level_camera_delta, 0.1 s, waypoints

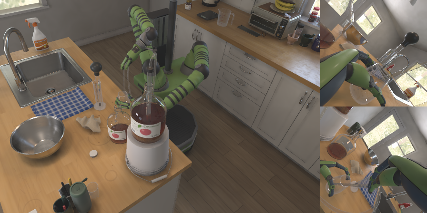R -166 866 1231, -47 88 2, -48 -24 -84, 0, tips 13 35 146, 21 41 141, 7 52 147. L -184 1051 1168, -72 9 69, 70 16 70, 81, tips 16 9 144, 23 -85 144, 7 -88 143. Camera 1125, 3 69 72, 100 -5 0

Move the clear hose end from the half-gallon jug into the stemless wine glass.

R500503501501500499530t502483500i501525503m499512496 L500501500501500499486t499490503i499509499m500504499
